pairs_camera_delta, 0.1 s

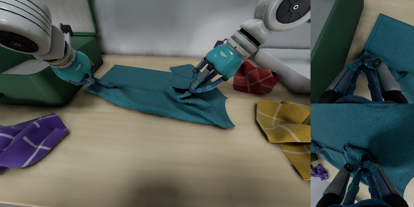R 121 -51 340, -49 55 67, 49 81 -32, 0, tips 0 -6 124, 7 0 125, 0 7 126, -5 0 128. L -223 -82 373, -11 18 98, 59 -78 21, 0, tips 0 8 124, 4 0 126, 0 -5 124, -8 0 127. Base. Head -8 45. Camera 1053, 0 -71 -71

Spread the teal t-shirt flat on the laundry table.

R: position x=+0 y=-4 z=-8 thumb thumb_x=+0 thumb_y=+30 thumb_z=-24 index index_x=-40 index_y=+0 index_z=-40 middle middle_x=+0 middle_y=-40 middle_z=-41 ring ring_x=+48 ring_y=+0 ring_z=-44 | L: position x=+0 y=-4 z=-8 thumb thumb_x=+0 thumb_y=-30 thumb_z=-24 index index_x=-42 index_y=+0 index_z=-42 middle middle_x=+0 middle_y=+37 middle_z=-39 ring ring_x=+46 ring_y=+0 ring_z=-43 | base forward=+0 left=+0 turn_left=+0.0
